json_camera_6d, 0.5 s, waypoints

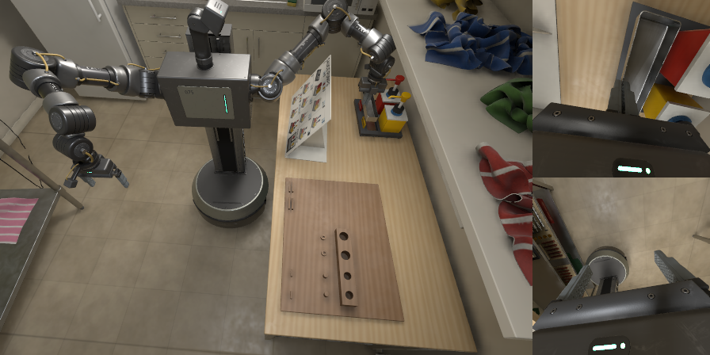R -558 21 920, -2 55 84, -100 -4 0, 110. L 475 -364 1246, -2 54 84, 100 6 -2, 2. Base. Camera 949, 2 -55 -84
{"right": {"position": [-0.558, 0.021, 0.920], "rotation": [-0.029, 0.837, -0.546, -0.999, -0.035, -0.001], "gripper": 0.110}, "left": {"position": [0.475, -0.364, 1.246], "rotation": [0.066, -0.837, 0.544, 0.998, 0.064, -0.023], "gripper": 0.002}, "base": [0.000, 0.000, 0.000]}

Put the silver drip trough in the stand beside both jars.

{"right": {"position": [-0.558, 0.022, 0.920], "rotation": [-0.029, 0.837, -0.546, -0.999, -0.036, -0.001], "gripper": 0.110}, "left": {"position": [0.503, -0.338, 1.283], "rotation": [0.066, -0.837, 0.544, 0.998, 0.064, -0.022], "gripper": 0.000}, "base": [0.000, 0.000, 0.000]}
